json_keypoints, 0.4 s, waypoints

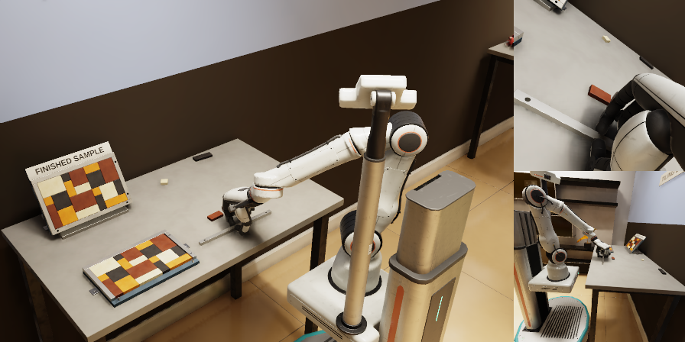R 411 201 851, 7 -1 -100, 99 -15 7, 0, tips 24 51 154, 27 80 156, 9 62 91, -14 59 81, -31 59 74. Base. Camera -754 1153 1982, 64 -57 -52, -66 -75 2
{"arm": {"points": [402.6, 202.7, 971.0, 401.6, 202.5, 850.5, 421.3, 199.4, 852.0], "thumb": [23.7, 50.8, 154.3], "index": [26.8, 79.9, 156.4], "middle": [9.0, 62.1, 91.1], "ring": [-14.2, 58.5, 81.4], "little": [-30.5, 58.7, 73.6]}, "base": [0.0, 0.0, 0.000]}

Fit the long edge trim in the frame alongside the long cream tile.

{"arm": {"points": [399.1, 220.2, 1024.4, 398.4, 220.1, 904.0, 418.2, 217.2, 905.6], "thumb": [25.5, 63.0, 148.9], "index": [28.6, 67.8, 150.2], "middle": [9.0, 64.1, 89.1], "ring": [-14.2, 60.5, 79.4], "little": [-30.2, 59.0, 72.6]}}
